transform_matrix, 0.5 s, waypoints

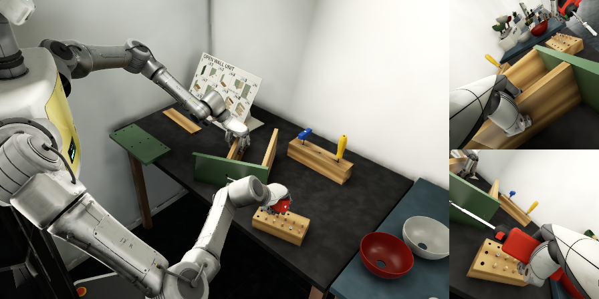R 688 -85 873, 21 1 -98, 87 46 19, 0, tips 17 39 129, 23 56 131, 6 49 131, -11 56 129. L 675 294 843, 5 -2 -100, -82 57 -5, 10, tips 16 -32 134, 27 -57 136, 6 -57 135, -11 -57 132. Base. Camera 313 -802 1736, 21 76 -61, 96 -26 0
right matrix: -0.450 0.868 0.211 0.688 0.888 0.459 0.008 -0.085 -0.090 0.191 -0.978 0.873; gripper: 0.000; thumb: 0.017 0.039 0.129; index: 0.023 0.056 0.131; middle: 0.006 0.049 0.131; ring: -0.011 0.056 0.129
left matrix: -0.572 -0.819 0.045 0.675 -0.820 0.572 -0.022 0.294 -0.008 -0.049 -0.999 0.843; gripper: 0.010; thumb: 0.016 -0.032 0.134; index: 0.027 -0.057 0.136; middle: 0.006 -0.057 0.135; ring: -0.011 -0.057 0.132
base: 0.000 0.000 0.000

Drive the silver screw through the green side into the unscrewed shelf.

right matrix: 0.070 0.983 -0.168 0.566 0.986 -0.042 0.163 -0.072 0.153 -0.177 -0.972 0.790; thumb: 0.014 0.060 0.122; index: 0.022 0.045 0.127; middle: 0.006 0.049 0.130; ring: -0.011 0.054 0.128
left matrix: -0.573 -0.818 0.038 0.672 -0.819 0.573 -0.017 0.297 -0.008 -0.041 -0.999 0.831; gripper: 0.000; thumb: 0.019 -0.069 0.118; index: 0.021 -0.036 0.125; middle: 0.006 -0.046 0.129; ring: -0.011 -0.052 0.129
